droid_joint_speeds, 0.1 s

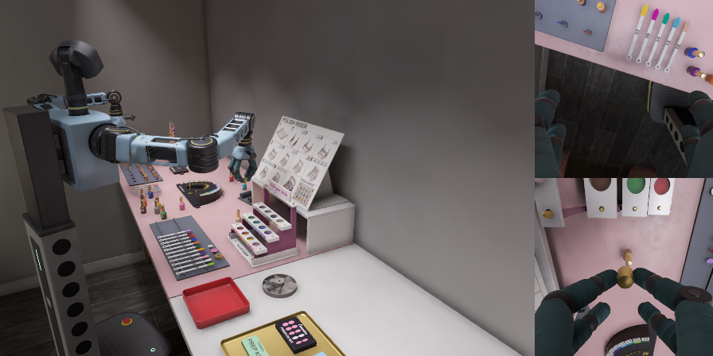R joints 81 61 -74 92 -90 95 46, 506 -318 978, 2 9 -100, -96 28 1, 11, tips 17 -12 132, 19 15 132, -19 22 131, -19 -21 131. L joints 44 101 -36 119 -79 94 -68, 356 421 1016, 0 0 -100, 0 -100 0, 112, tips 19 66 131, 19 -66 131, -19 -66 131, -19 66 131. Torso joints 683. Base. Camera -388 -1362 1458, 66 67 -33, 71 -70 -1

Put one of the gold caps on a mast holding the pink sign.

[0.10, -0.24, 0.01, -0.84, -0.13, 0.03, -0.13, 1.00, 0.000, 0.000, 0.000, 0.000, 0.000, 0.000, 0.000, 0.000, 0.000, 0.000, 0.000, 0.000, 0.00, 0.01, 0.00, 0.01, 0.00, -0.01, 0.00, 0.00, 0.000, 0.000, 0.000, 0.000, 0.000, 0.000, 0.000, 0.000, 0.000, 0.000, 0.000, 0.000, 0.000, 0.000, 0.000, 0.00]
